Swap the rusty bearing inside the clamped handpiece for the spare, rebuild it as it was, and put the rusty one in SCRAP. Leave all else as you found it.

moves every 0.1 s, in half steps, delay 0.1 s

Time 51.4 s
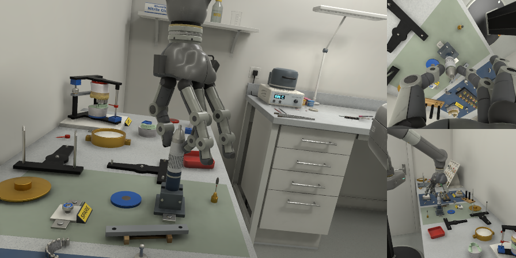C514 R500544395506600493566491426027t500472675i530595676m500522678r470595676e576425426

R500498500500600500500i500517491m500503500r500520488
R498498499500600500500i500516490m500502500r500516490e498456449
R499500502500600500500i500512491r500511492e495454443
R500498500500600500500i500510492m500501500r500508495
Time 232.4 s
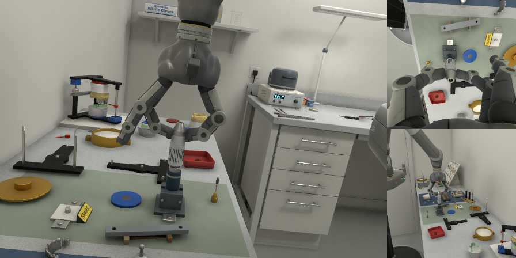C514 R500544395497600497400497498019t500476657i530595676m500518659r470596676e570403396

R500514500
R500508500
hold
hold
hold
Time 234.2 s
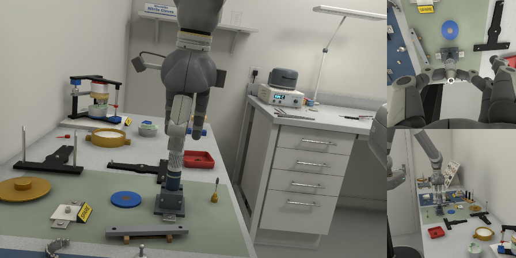C514 R500547395498600504517497598019t500476657i530595676m500518659r470596676e560399379

R503502499501608498500
R501502498500612500500
R501502498500600500500
R501502498500578500500
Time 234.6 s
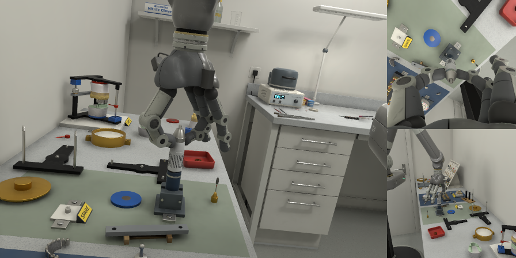C514 R501547395502600504584497554019t500476657i530595676m500518659r470596676e557399374

R501502498500550500500
hold
R503502499501504498500
hold
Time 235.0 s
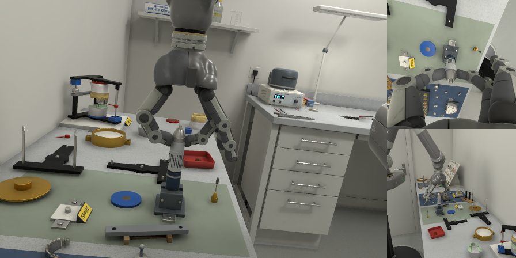C514 R501547395503600503598497517019t500476657i530595676m500518659r470596676e555400371

R503502499500500500500
hold
hold
Rt500504498m500493497
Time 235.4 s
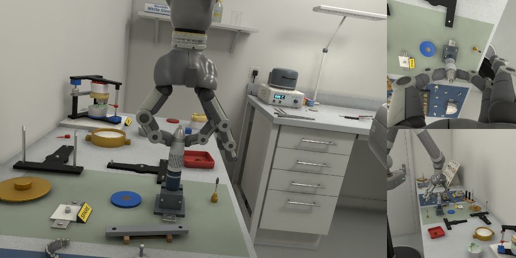C514 R501547395503600503598497517019t500476657i530595676m500518659r470596676e555400371

R503502499500498500500t500499500m500499500
Rt500498500m500501500e501502507
R500502500500494500500t500497500m500503500
R500500500499474497500t500497500m500504500
R500498500499450497500t500495500i500508496m500507500r500508496
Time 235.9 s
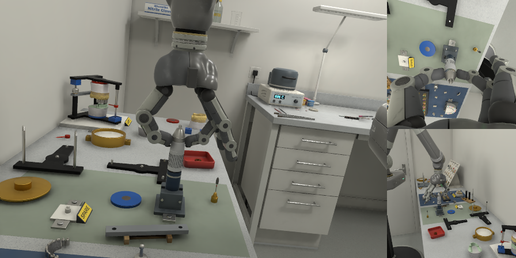C514 R501547395503600503598497519023t500474657i530595676m500520659r470596676e556400372

R499498502498420499500i500517491r500517490
R499498502498398499500t500499501i500520488r500518489
R499498502499388497500i500519487r500516489
R499498502501386498500r500514490e516500525
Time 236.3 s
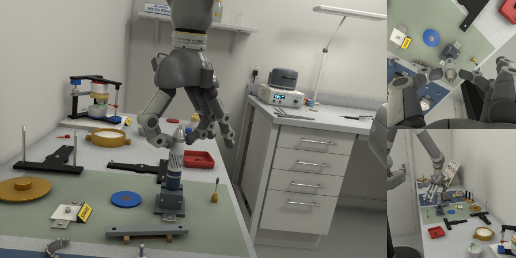C514 R501547395502600504572496569033t500470657i530610669m500526659r470609669e557400375

R497498501501388498500i500509492r500510492
R499498502500392500500r500506495
R498500499500396500500i500504497r500503497
R498500499500396500500m500500501
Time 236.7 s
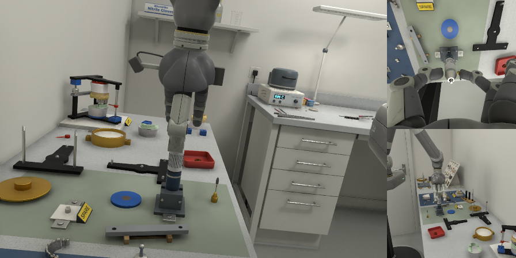C514 R500546396499600506495494600033t500471658i530622659m500527660r470623659e561399379

R498500499498396499500e518504535
R500500500498398499500
R500500500500398500500
R499500497500396500500
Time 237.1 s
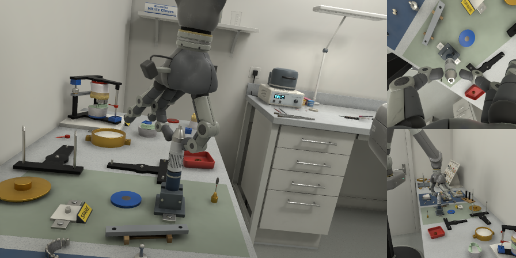C514 R500546395496600504432495573033t500471658i530625657m500527660r470624657e564400386

R499500497500398500500e519512545
R500502500500398500500
R502500501500398500500
R501500498500398500500
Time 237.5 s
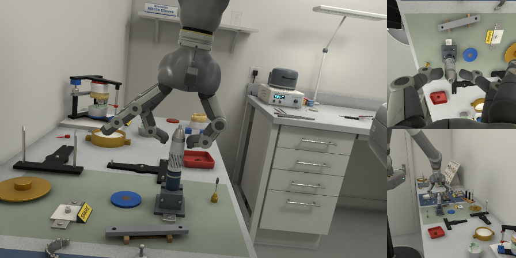C514 R500546395495600500400495493033t500471658i530625657m500527660r470624657e568402395

R499500497500398500500
R501500498498396499500e518530555
R502500501498396499500e518534560
R502500501500398500500
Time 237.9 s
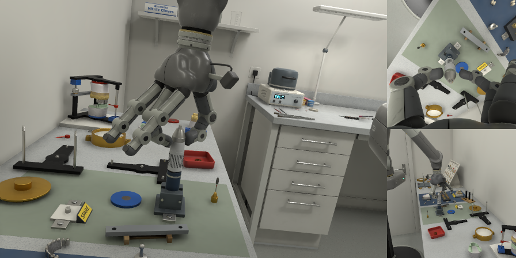C514 R500546394497600496436495424033t500471658i530625657m500527660r470624657e572407405

R501502498500398500500e507528538
R501502498500398500500
R502500501500398500500
R502500501500398500500e501524528
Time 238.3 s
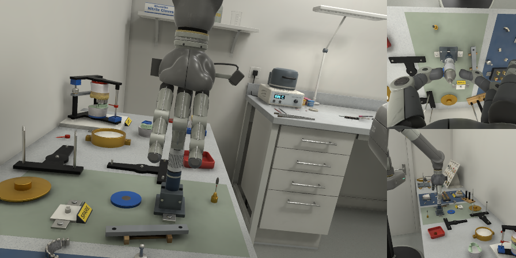C514 R500546394501600494509494401033t500471658i530625657m500527660r470625657e574414414

R500500500502398501500
R500500500502402501500e501526528
R502500501501418498500
R502500501501440498500
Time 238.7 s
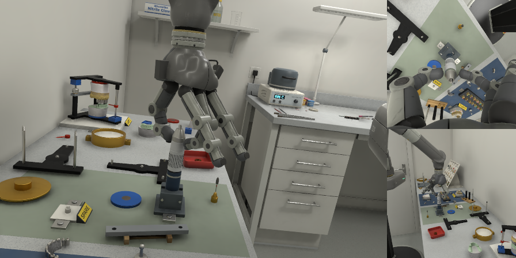C514 R501546394504600497576495435033t500471658i530625657m500527660r470625657e574419420

R500500500500470500500
R501500498500492500500
R500500500
hold
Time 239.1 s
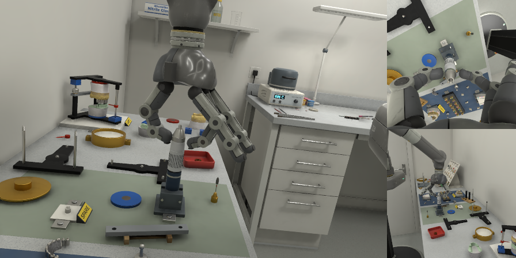C514 R501546395505600498591495459033t500471658i530625657m500527660r470624657e574420421

hold
hold
Rt500501500m500499500
Rt500505500m500495500
hold
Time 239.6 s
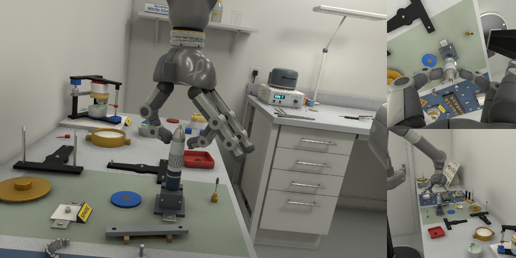C514 R501546395505600498591495459033t500471658i530625657m500527660r470624657e574420421

Rm500495500
Rt500498500m500495500
Rt500498500m500495500
Rm500495500
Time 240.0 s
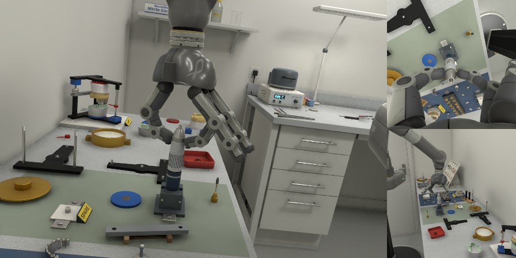C514 R501546395505600498591495459023t500474658i530625657m500521660r470624657e574420421

Rt500503499i500499501m500496498r500499501
Rt500508497i500496504m500490494r500495505
Rt500512494i500493506m500483489r500493506
Ri500492507m500483490r500493506
R500498500500514500500t500512495i500492506m500481490r500492506e503502504
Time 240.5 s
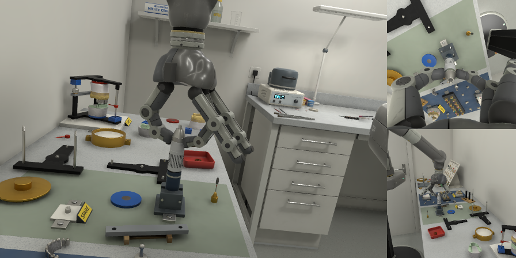C514 R501546395505600498591495459019t500475657i530621660m500518659r470621660e574420421

R500498500500536500500i500492506r500492506
R500498500500562500500i500492506r500492506
R500500500500586500500i500492505r500492505
R500500500500598500500i500494504r500492505
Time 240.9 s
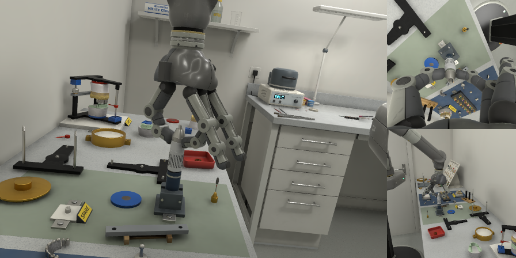C514 R501546394504600497577495436019t500475658i530612667m500517660r470612667e574419421

R500500500500600500500
R500500500500600500500i500496502r500493504e496470461
R500500500499602502500
R500500500499602502500
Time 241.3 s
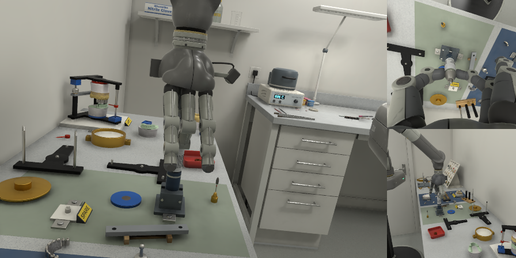C514 R500546394501600495512495401019t500476658i530605672m500517660r470604672e573414414

R500500500498600499500i500496502m500482490r500497501
R500500500498602499500
R500500500500602500500i500496502r500497501
R500500500500600500500i500497501r500496501
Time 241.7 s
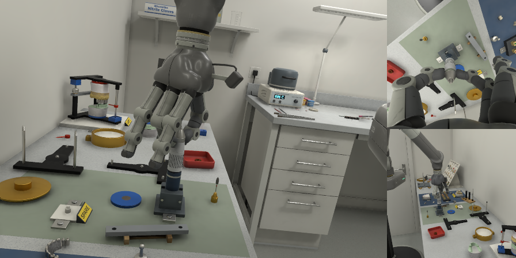C514 R500546395497600496439495421019t500476658i530601674m500517660r470598675e572408406

R502500501500600500500
R502500501500600500500i500497501r500498501
R502500501500600500500
R502500501500602500500e484486462
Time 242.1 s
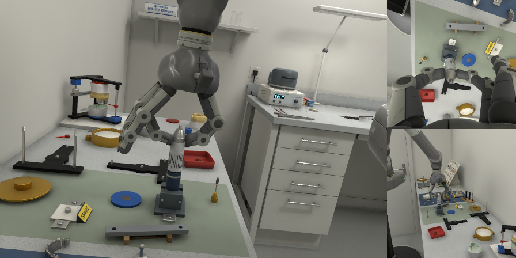C514 R500546395495600499401495486019t500476658i530597675m500517660r470595676e568403396

R502500501500602500500
R502500501502600501500
R503500499502602501500
R503500499500604500500
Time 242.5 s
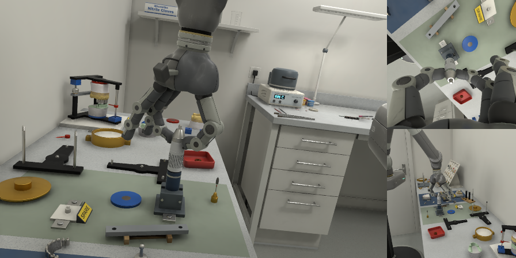C514 R500546395496600503420495559019t500476658i530596676m500517660r470595676e565401387

R503500499500606500500e484496475
R503500499500606500500
R503500499500606500500
R501500498502606501500
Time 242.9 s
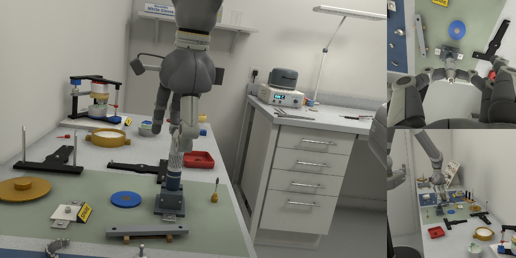C514 R500546396499600505477495597019t500476658i530596676m500518660r470595676e561400381

R501500498502606501500
R501500498500606500500
R501500498500604500500e488504489
R501500498501604498500
